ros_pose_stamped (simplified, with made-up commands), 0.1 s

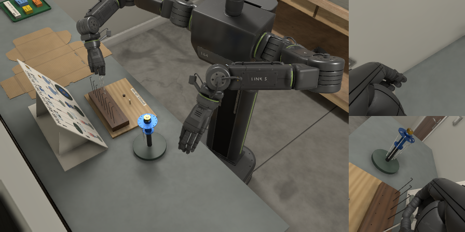R 395 -393 188, 0 0 -100, 57 82 0, 0, tips 13 33 91, 16 42 92, 6 37 57, -8 35 51, -18 34 46. L 546 158 347, 0 0 -100, -100 0 0, 81, tips 13 10 103, 18 -89 104, 3 -90 105, -11 -90 102, -24 -88 86. Base. Camera 1070 479 1155, -52 -39 -76, -60 80 0
right_pose: {position: {x: 0.3952, y: -0.3932, z: 0.1881}, orientation: {x: 0.296, y: 0.955, z: -0.001, w: 0.001}}
right_gripper: {position: 0.0000}
right_thumb: {thumb_x: 0.0132, thumb_y: 0.0327, thumb_z: 0.0906}
right_index: {index_x: 0.0161, index_y: 0.0419, index_z: 0.0916}
right_middle: {middle_x: 0.0056, middle_y: 0.0371, middle_z: 0.0567}
right_ring: {ring_x: -0.0083, ring_y: 0.0345, ring_z: 0.0506}
right_little: {little_x: -0.0182, little_y: 0.0341, little_z: 0.0462}
left_pose: {position: {x: 0.5461, y: 0.1582, z: 0.3466}, orientation: {x: 0.708, y: -0.707, z: -0.002, w: 0.000}}
left_gripper: {position: 0.0806}
left_thumb: {thumb_x: 0.0126, thumb_y: 0.0103, thumb_z: 0.1033}
left_index: {index_x: 0.0177, index_y: -0.0890, index_z: 0.1043}
left_middle: {middle_x: 0.0033, middle_y: -0.0895, middle_z: 0.1052}
left_ring: {ring_x: -0.0105, ring_y: -0.0901, ring_z: 0.1021}
left_little: {little_x: -0.0237, little_y: -0.0879, little_z: 0.0857}
base: {forward: 0.0000, left: 0.0000, turn_left: 0.000}

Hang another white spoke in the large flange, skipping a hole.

right_pose: {position: {x: 0.3959, y: -0.3920, z: 0.2422}, orientation: {x: 0.292, y: 0.956, z: -0.001, w: 0.000}}
right_thumb: {thumb_x: 0.0162, thumb_y: 0.0371, thumb_z: 0.0884}
right_index: {index_x: 0.0167, index_y: 0.0380, index_z: 0.0894}
right_middle: {middle_x: 0.0055, middle_y: 0.0373, middle_z: 0.0569}
right_ring: {ring_x: -0.0085, ring_y: 0.0339, ring_z: 0.0511}
right_little: {little_x: -0.0179, little_y: 0.0342, little_z: 0.0463}
left_pose: {position: {x: 0.5461, y: 0.1582, z: 0.3466}, orientation: {x: 0.708, y: -0.707, z: -0.001, w: 0.001}}
base: {forward: 0.0000, left: 0.0001, turn_left: 0.000}
